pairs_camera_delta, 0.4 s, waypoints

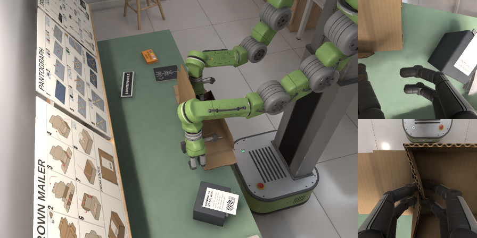R 74 -74 1523, 1 66 75, 28 72 -63, 0, tips 18 2 141, 18 16 142, -18 7 140, -18 -7 142. L 67 188 1223, 10 84 53, 25 50 -83, 66, tips 18 -21 116, 18 -103 129, -18 -102 129, -18 -17 119. Base. Camera 1919, -1 -65 -76

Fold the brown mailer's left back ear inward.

R: position x=+3 y=+8 z=+11 rotation rx=+0.5 ry=+0.5 rz=+0.0 thumb thumb_x=+0 thumb_y=+9 thumb_z=-4 index index_x=+0 index_y=-9 index_z=-2 middle middle_x=+0 middle_y=-8 middle_z=-2 ring ring_x=+0 ring_y=+8 ring_z=-3 | L: position x=+45 y=-10 z=+38 rotation rx=+3.5 ry=-0.6 rz=+0.9 grip=+1 thumb thumb_x=+0 thumb_y=+0 thumb_z=-1 index index_x=+0 index_y=-1 index_z=-1 middle middle_x=+0 middle_y=-1 middle_z=-1 ring ring_x=+0 ring_y=+0 ring_z=+0 | base forward=+0 left=+0 turn_left=+0.0
